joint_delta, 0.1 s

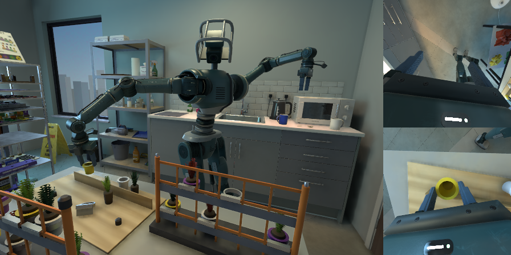R joints 89 135 -136 56 112 -66 146, -201 -663 97, -14 21 -97, 77 64 2, 52. L joints -21 124 33 90 122 -97 18, 419 405 485, 0 0 -100, 0 -100 0, 110. Torso joints 484. Base. Camera 759 -928 482, -68 70 -22, 71 70 3

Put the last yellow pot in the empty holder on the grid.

R463468539524511435458496 L501499500500500500500500 B500500500
